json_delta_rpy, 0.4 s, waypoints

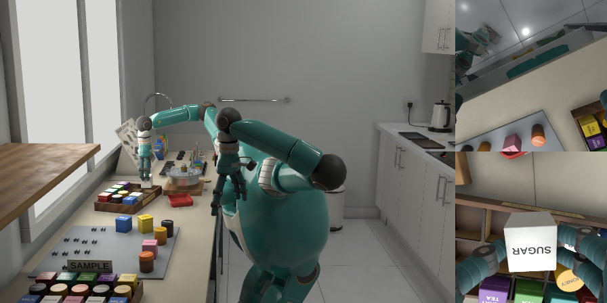R 353 -509 124, -1 1 -100, 36 93 0, 40, tips 0 -29 145, 12 29 147, -12 28 147. L 267 359 272, -1 0 -100, 76 65 0, 126, tips 0 75 145, 12 -74 147, -12 -74 147. Base. Camera 697 1594 722, -32 -92 -23, -95 33 0

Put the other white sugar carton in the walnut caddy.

{"right": {"position": {"x": -9.7, "y": -45.7, "z": 1.7}, "rotation": {"roll": -0.5, "pitch": 0.0, "yaw": -12.6}, "grip": 0.20, "thumb": {"thumb_x": 0.0, "thumb_y": 8.1, "thumb_z": -1.6}, "index": {"index_x": 0.0, "index_y": -6.0, "index_z": -1.1}, "middle": {"middle_x": 0.0, "middle_y": -7.5, "middle_z": -1.8}}, "left": {"position": {"x": -0.2, "y": 0.2, "z": 0.6}}}
